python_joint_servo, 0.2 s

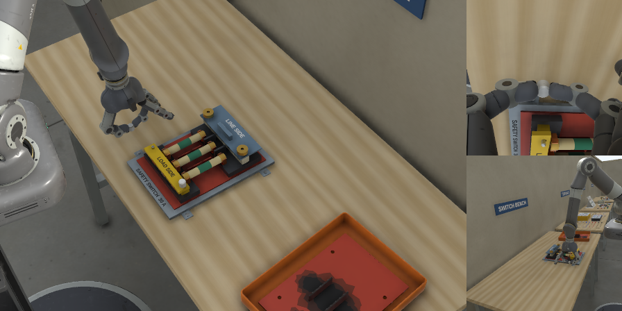R joints -47 41 -10 130 34 10 -11, 382 239 909, 6 1 -100, 98 21 6, 11, tips 0 -19 157, 30 99 174, 0 15 159, -30 105 172. Torso joints 910. Base. Camera 136 -1093 2293, 25 61 -75, 91 -42 -4
arm.servo_j([-0.819, 0.708, -0.172, 2.270, 0.598, 0.166, -0.191])
arm.gripper.move(0.011)
arm.move_thumb(0.000, -0.019, 0.157)
arm.move_index(0.030, 0.099, 0.174)
arm.move_middle(0.000, 0.015, 0.159)
arm.move_ring(-0.030, 0.105, 0.172)
torso.move(0.910)
base.move(0.000, 0.000, 0.000)

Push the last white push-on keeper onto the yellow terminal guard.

arm.servo_j([-0.795, 0.623, -0.194, 2.299, 0.446, 0.240, -0.333])
arm.gripper.move(0.000)
arm.move_thumb(0.000, 0.003, 0.142)
arm.move_index(0.030, 0.095, 0.175)
arm.move_middle(0.000, -0.020, 0.134)
arm.move_ring(-0.030, 0.108, 0.170)
